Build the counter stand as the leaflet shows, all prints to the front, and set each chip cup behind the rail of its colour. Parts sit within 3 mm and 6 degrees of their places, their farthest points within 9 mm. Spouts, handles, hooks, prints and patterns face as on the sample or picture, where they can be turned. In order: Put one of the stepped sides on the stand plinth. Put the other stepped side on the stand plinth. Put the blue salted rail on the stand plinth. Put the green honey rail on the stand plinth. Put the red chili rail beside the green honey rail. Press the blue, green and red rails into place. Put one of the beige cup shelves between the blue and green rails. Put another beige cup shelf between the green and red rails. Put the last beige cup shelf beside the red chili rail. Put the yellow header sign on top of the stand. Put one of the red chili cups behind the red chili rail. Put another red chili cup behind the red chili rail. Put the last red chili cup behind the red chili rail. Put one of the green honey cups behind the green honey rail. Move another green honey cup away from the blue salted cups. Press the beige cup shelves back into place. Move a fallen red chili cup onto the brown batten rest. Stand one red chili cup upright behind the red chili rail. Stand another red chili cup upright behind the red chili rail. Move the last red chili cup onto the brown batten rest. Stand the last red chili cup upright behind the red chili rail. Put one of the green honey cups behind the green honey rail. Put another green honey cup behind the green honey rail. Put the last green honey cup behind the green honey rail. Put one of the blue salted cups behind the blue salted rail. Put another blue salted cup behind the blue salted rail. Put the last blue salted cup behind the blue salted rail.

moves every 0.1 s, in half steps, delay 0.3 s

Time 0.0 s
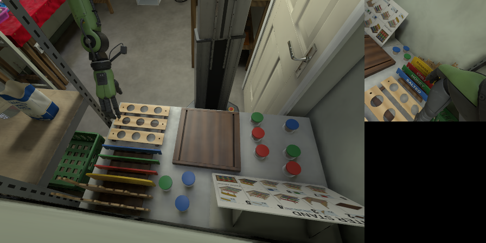C558 R432629356500600500507500400096t515488623i521606624m504606625r487607622e422524425

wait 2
Ri501500500r500489501
Ri502500500m501500500r500458494
Rm502500500r502437467
Rm502500500r503451448
Ri501500500r502480459
Rr501497481
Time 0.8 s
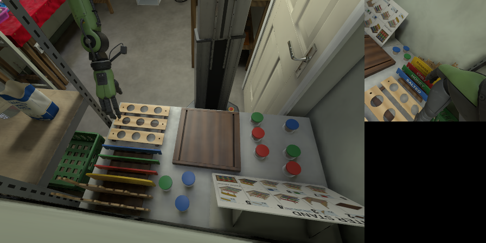C558 R432629356500600500507500400096t515488623i523605624m505606625r488560612e422524425

Rr500499493
Rt500501500i500499500m500499500r500500495
R501498497499500503500t500509501i500488501m500491500r500501496
R499496494499500507500t500511501i500485501m500488500
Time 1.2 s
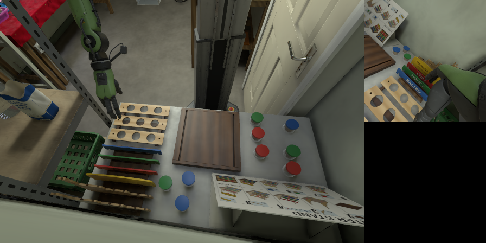C558 R432629356500600500507500400096t515488623i524605624m506606625r490539570e422524425

R497492490499502514500t500514501i500487500m500488500
R496486484496504523500t500512500i500489500m500488500
R494478481496504530500t500512500i500488500m500488500
R493472479496506534500t500513500i500488500m500488500
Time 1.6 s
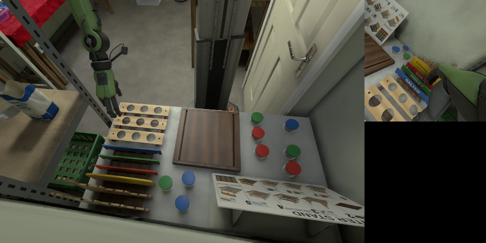C558 R432629355495600500506500400078t515500624i524590625m506595625r490540566e422523424

R489466481494506535500t500512500i500488500m500488500
R490460482494506535500t500510500i500488500m500488500
R488452486495508537500t500509500i500488500m500488500
R486448487495508537500t500509500i500495500m500488500
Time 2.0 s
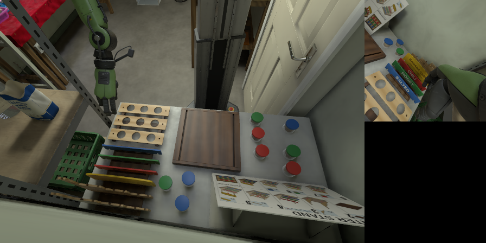C558 R429623351472596497503497400047t515515624i524575625m506579625r490540566e422522422

R486442487495508537500t500510500i500494500m500495500
R485438490497510536500t500504500m500495500
R483436493498510533500t500504500i500497500m500497500e500484484
R483438493497510531500t500504499i500498499m500497499e501492493
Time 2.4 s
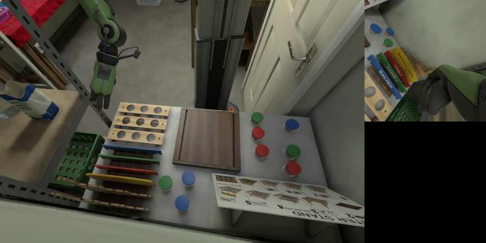C558 R426612348448585496498494400023t515527625i524565626m506565626r490540566e422522422

R486448496498508526500t501512497i499494498m500494498r500500498e500512509
R490462499499506519500t500503499i500499499m500498499r500499500e500516512
R493478499499504510500t500506498i500497499m500497499r500500498
Rt499495501i501504501m500503501r500500501
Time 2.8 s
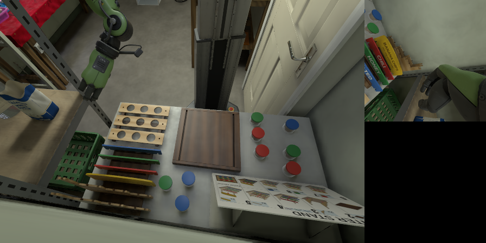C558 R422599347431572498493491401012t515534624i523560625m506561625r490540566e423521420

hold
Rt500495502i500503501
hold
hold
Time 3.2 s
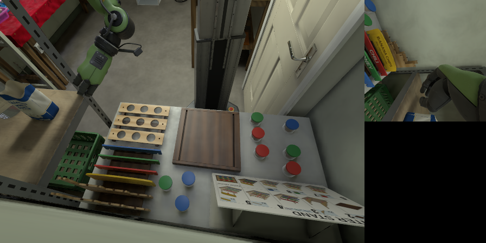C558 R421597347428569499492490401013t515533623i524561625m506561625r490540566e423521421

hold
B500500504
B500500516
B500500532
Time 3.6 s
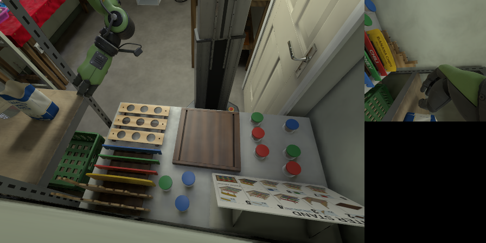C558 R421596347428569499492490401016t515531625i524562625m506562625r490540566e423521420

R504498498e500516513 B500500548
R504498496e500522518 B500500560
Re499518513 B500500569
B500500573
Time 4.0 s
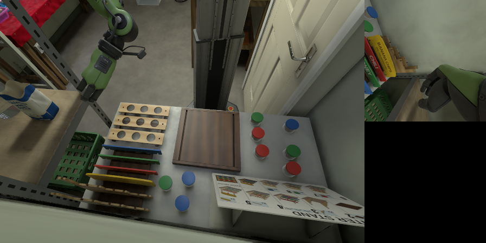C558 R429596337428569494500491400016t515531625i524562625m506562625r490540566e425522411

B500500574
B500500571
B500500565
B500500555
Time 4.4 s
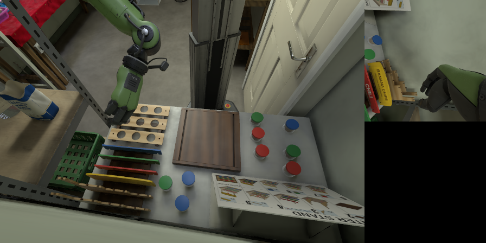C558 R456596315431569479520491402016t515531625i524562625m506562625r490540566e436524389

B500500541
B500500526
R498500502 B500500511
R496500502
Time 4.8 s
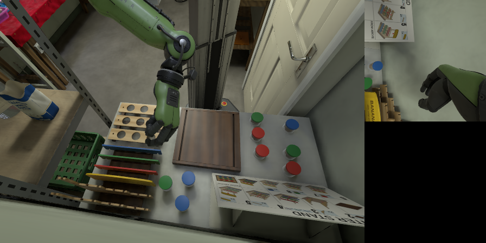C558 R480596301435569468536491407016t515531625i524562625m506562625r490540566e447524371

hold
hold
hold
hold
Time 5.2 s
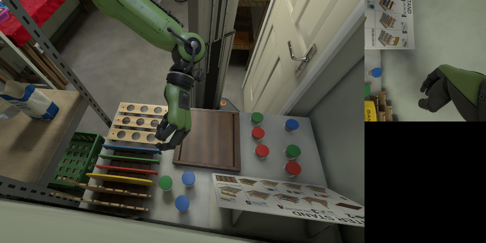C558 R482596300435569467538490408016t515531625i524562625m506562625r490540566e450521367

R500502500
R500510500e500510500
R500520500e500522500
R502530500e500534502
R502538500e500538500
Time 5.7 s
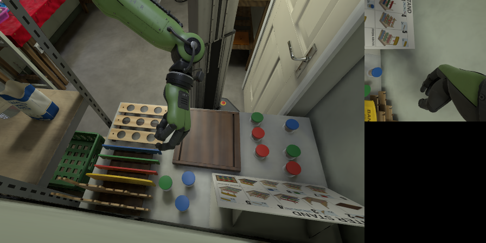C558 R482597300436569467538490408016t515531625i524562625m506562625r490540566e450522367

R500548500e500544500
R500556502e496554506
R502558500e494562510
R502554500e494560510
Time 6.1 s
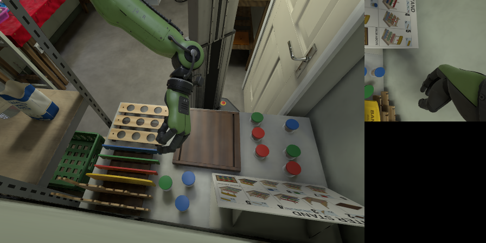C558 R482604300436569467538490408016t515531625i524562625m506562625r490540566e450530367

R502548500e500546500
R502546500e502540496
R502550500e498550502
R502552500e498552504
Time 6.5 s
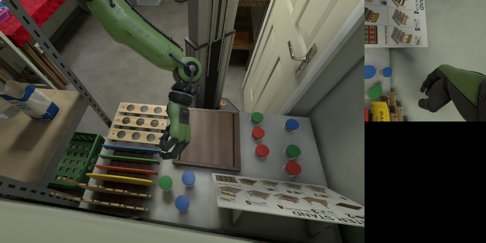C558 R482615300436570467538491408016t515531625i524562625m506562625r490540566e449541369

R502550500e500548502
R502548500e500544498
R502548500e500544498
R502548500e502542498
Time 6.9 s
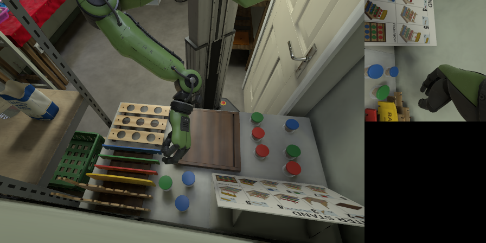C558 R482625300436570467538491408016t515531625i524562625m506562625r490540566e449551369

R502550500e498548502
R502550500e496554506
R502548500e500546500
R502548500e500544500
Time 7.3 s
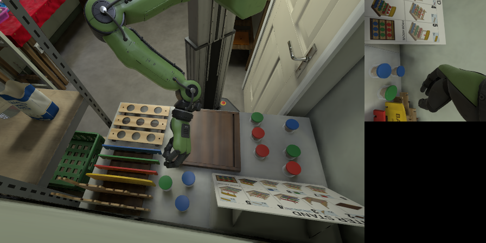C558 R482635300436569467538491408016t515531625i524562625m506562625r490540566e450561368

R502550500e500546500
R502550500e498550502
R502548500e500544498
R502542500e504536494
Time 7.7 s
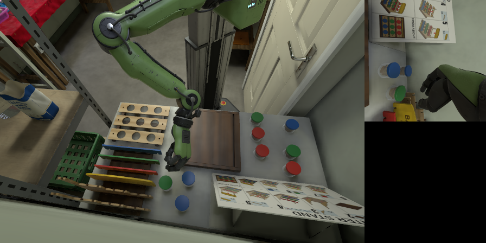C558 R482645301436570467538491408016t515531625i524562625m506562625r490540566e449571369

R502534500e504536494
R502524500e500528498
R502512500e500516500
hold
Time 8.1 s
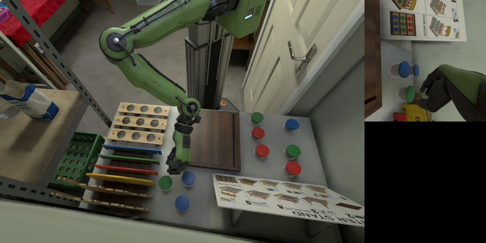C558 R482654300436569467538491408016t515531625i524562625m506562625r490540566e450579368

R500500500
hold
hold
R488498494498504502500
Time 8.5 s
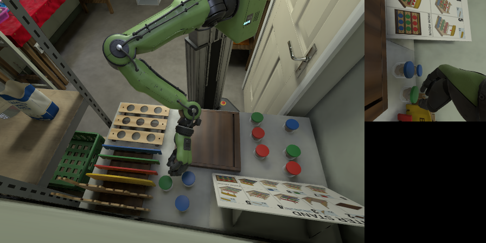C558 R482656300436569466538490408016t515531625i524562625m506562625r490540566e450581368

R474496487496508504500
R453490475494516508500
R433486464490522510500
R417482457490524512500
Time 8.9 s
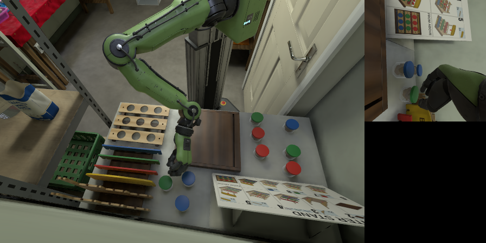C558 R480656300434568467536490407016t515531625i524562625m506562625r490540566e450581368

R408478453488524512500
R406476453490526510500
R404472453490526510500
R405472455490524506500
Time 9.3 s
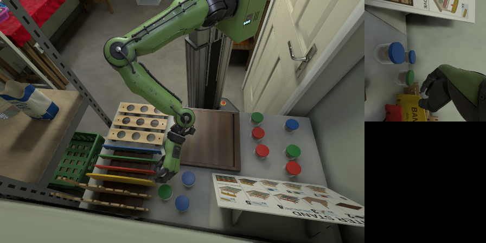C558 R466653292425561474523487404016t515531625i524562625m506562625r490540566e449587371

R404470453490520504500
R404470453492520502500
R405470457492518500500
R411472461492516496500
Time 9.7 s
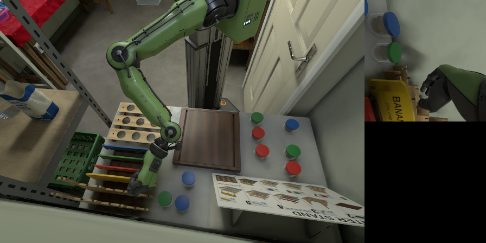C558 R445648283418555484506481402016t515531625i524562625m506562625r490540566e449593372

R421476466492514494500
R445484478494512494500
R468490487496508496500
R486496494
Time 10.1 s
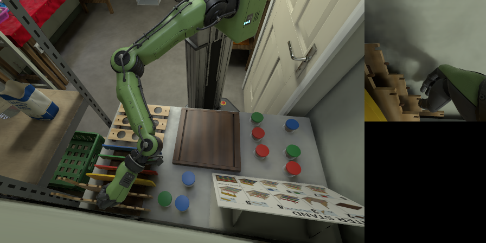C558 R426642274417556492493476403016t515531625i524562625m506562625r490540566e452599370

R494500494
Rm500506502
Rm501507502
R500502494502502500500m501507502
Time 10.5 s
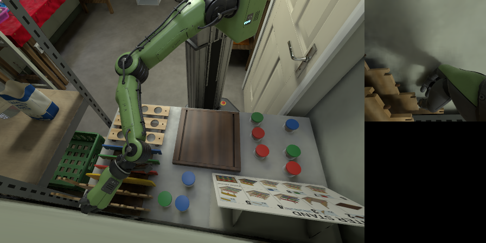C558 R420641272419558494488473404014t515531625i524562625m506558624r490540566e453600370

Rm501508502
R500502494
R500504494m500509501
R500514492502500496500m500509501
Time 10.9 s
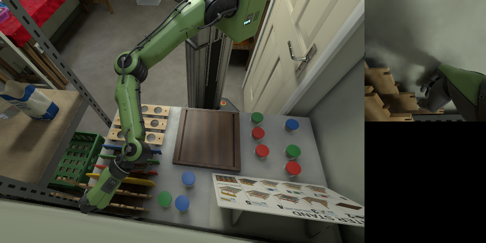C558 R420641272419558494488473404014t515531625i524562625m506558625r490540566e453600370

R502528488502500490500
R500544488502500488500m501510502
R500554488504498488500
R500550488504498490500
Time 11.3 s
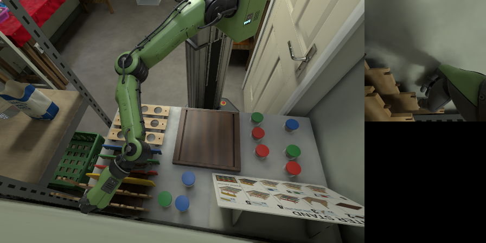C558 R420642273420560494487473405015t515531625i524562625m506560625r490540566e453601370

R502538488m502510502
R502526488506500496500
hold
hold
